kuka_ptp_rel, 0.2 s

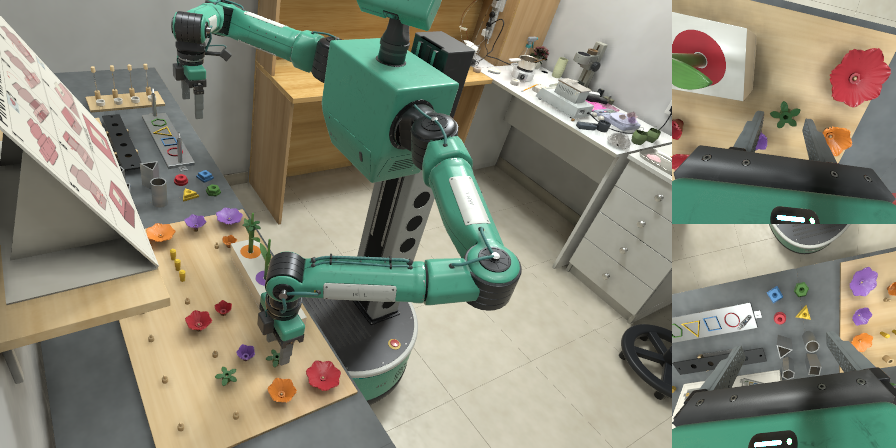R joints 95 57 -80 117 -80 102 -117, 496 -264 267, 0 0 -100, 2 100 0, 110. L joints 71 69 -82 102 81 -83 32, 544 438 61, 0 0 -100, 1 100 0, 53. Torso joints 612. Base. Camera 881 1002 922, -47 -63 -62, -86 50 15

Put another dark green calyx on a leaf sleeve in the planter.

L: PTP_REL {A1 -0.87, A2 -0.46, A3 -0.28, A4 -0.77, A5 -0.52, A6 0.99, A7 -0.71}
L: GRIP(48.0)
